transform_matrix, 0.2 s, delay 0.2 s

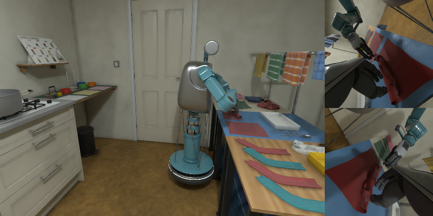R 372 -81 847, 44 0 -90, 7 100 3, 24, tips 15 27 124, 21 66 125, 4 66 126. L 370 92 846, 43 1 -90, -8 100 -3, 25, tips 15 -27 125, 21 -66 125, 4 -67 125. Base. Camera 2 -1649 1322, -18 94 -29, 98 18 0
right matrix: -0.896 0.067 0.438 0.372 0.072 0.997 -0.005 -0.081 -0.437 0.027 -0.899 0.847; gripper: 0.024; thumb: 0.015 0.027 0.124; index: 0.021 0.066 0.125; middle: 0.004 0.066 0.126
left matrix: -0.897 -0.082 0.434 0.370 -0.087 0.996 0.007 0.092 -0.432 -0.032 -0.901 0.846; gripper: 0.025; thumb: 0.015 -0.027 0.125; index: 0.021 -0.066 0.125; middle: 0.004 -0.067 0.125
base: 0.000 0.000 0.000

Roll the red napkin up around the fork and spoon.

right matrix: -0.971 0.128 0.204 0.385 0.129 0.992 -0.008 -0.082 -0.203 0.018 -0.979 0.851; thumb: 0.016 0.027 0.125; index: 0.021 0.067 0.125; middle: 0.004 0.067 0.125
left matrix: -0.972 -0.134 0.192 0.384 -0.136 0.991 0.007 0.093 -0.191 -0.020 -0.981 0.850; gripper: 0.024; index: 0.021 -0.067 0.125
